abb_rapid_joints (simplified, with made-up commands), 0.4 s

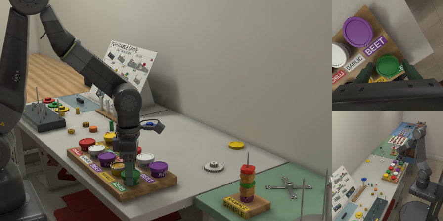R joints 16 27 106 0 47 10, 404 -169 53, -1 0 -100, -44 -90 1, 74. Torso joints 433. Base. Camera -24 -1276 629, 42 85 -31, 89 -45 -2
MoveAbsJ [16.2,26.8,106.5,-0.5,47.0,10.5], v10, fine, tool0;
g_MoveTo 74.4;
Set_torso [433.1];
Set_base [0.0,0.0,0.0];

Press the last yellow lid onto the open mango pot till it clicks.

MoveAbsJ [16.1,25.6,105.6,-0.6,49.1,10.6], v30, fine, tool0;
g_MoveTo 74.2;
